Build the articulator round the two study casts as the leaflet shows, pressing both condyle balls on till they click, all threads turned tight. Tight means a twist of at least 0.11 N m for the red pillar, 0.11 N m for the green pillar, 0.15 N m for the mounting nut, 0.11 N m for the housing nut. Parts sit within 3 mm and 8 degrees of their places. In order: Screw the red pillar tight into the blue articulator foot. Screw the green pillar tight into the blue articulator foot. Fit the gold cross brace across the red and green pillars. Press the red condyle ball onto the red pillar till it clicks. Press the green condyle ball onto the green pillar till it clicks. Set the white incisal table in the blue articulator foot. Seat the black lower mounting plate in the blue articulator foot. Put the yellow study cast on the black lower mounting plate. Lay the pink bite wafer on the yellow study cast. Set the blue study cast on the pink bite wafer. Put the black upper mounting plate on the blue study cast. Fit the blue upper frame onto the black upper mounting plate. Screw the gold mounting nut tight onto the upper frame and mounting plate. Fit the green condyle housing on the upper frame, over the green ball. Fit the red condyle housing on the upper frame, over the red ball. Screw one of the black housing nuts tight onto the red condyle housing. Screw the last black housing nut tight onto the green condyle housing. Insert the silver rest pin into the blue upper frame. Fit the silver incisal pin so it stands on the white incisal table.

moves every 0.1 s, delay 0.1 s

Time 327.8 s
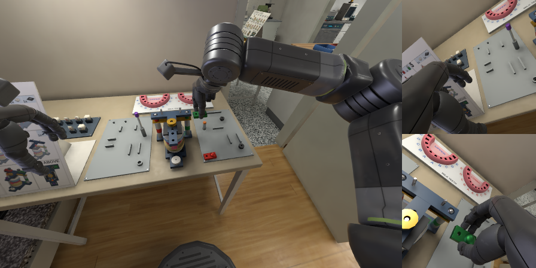C546 R499561341501600500479501598019t515528624i524561626m506562625r490543556l478542551e585525308 L424553290500600501537501407074t515498624i524409626m507408625r490460566l479461559e370521221

R472480514500501501500
R477489512
R485500508501501501500
R493508503e493502502
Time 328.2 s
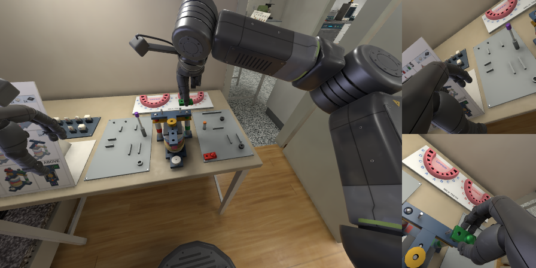C546 R488554347500600499480501598019t515528624i524561626m506562625r490543556l478542551e572521310 L424553290500600501537501407074t515498624i524409626m507408625r490460566l479461559e371521221

R499510500e500503501
Re500500500
hold
hold
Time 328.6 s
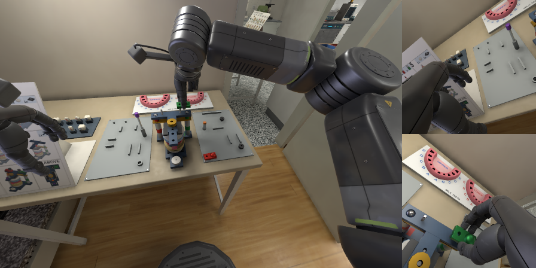C546 R487558347500600500481500598019t515528624i524561626m506562625r490543556l478542551e570522311 L424554291500600501537501407074t515498624i524409626m507408625r490460566l479461559e370521221

hold
R502499500500500500500
hold
R501500500499501500500
R501502501497501499500
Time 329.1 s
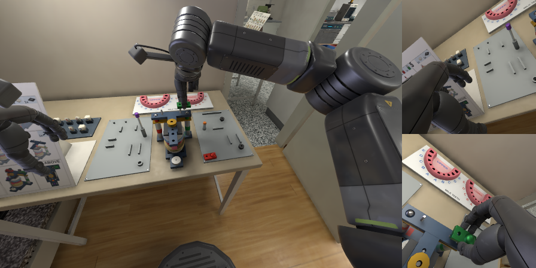C546 R487558348500600500481500598019t515528624i524561626m506562625r490543556l478542551e570522311 L424554291500600501537500407074t515498624i524409626m507408625r490460566l479461559e370521221

R500504502495502498500
R501505502
R501505501
R502505500
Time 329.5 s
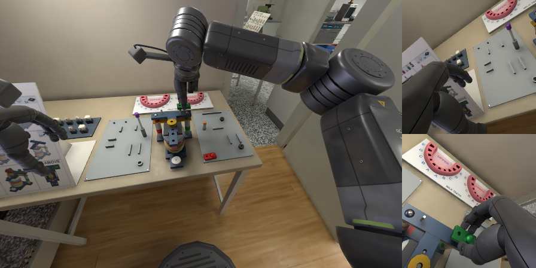C546 R487560348502600495483505598019t515528624i524561626m506562625r490543556l478542551e568522311 L424554291500600501537501407074t515498624i524409626m507408625r490460566l479461559e371521221

R502505499
R501506499i499495499m500496499
R501498499t500501500
Rt500502500
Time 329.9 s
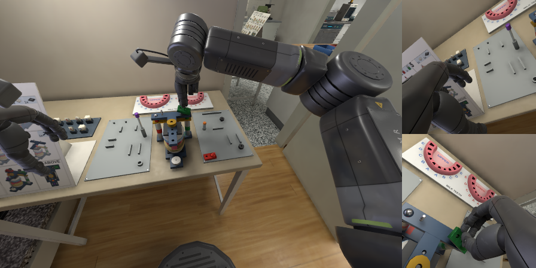C546 R487562349502600495483505598000t517544620i523556624m506554622r490543556l478542551e568523312 L424554291500600501537501407074t515498624i524409626m507408625r490460566l479461559e370521222

Rt500503499i499494498m500498499
Rt500505499i499493498m500497499
R501499498
hold
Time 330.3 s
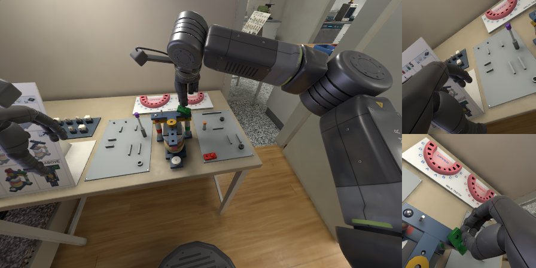C546 R487561349502600495483505598000t516544620i523554624m506552622r490543556l478542551e568523312 L424554291500600500537500407074t515498624i524409626m507408625r490460566l479461559e370521221

Rt500505498i499493497m499497499
Rt500506498i499492497m499496499
R500500498i499492498
Rt500501500i500495499m500499500
R501501498t500498501m501500501r500499501l501500501
